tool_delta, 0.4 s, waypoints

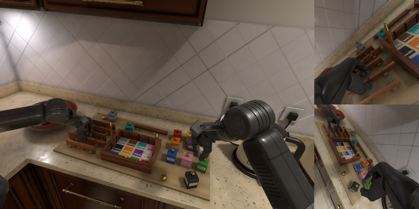R 159 367 369, -1 100 0, -24 0 97, 16, tips 15 25 124, 15 68 126, 6 43 75, -10 40 66, -21 39 60. L -295 531 594, 0 100 -1, -29 -1 -96, 20, tips 15 -29 124, 24 -65 125, 6 -64 125, -10 -40 66, -22 -39 60. Base. Camera 588, 4 49 87, 100 -8 0

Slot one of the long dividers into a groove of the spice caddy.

R500501500500500500499t501501500i500501499m501500499r500500501l500500499 L499500511t500500500i500500499m500500500r500500500l500500500 B499500500
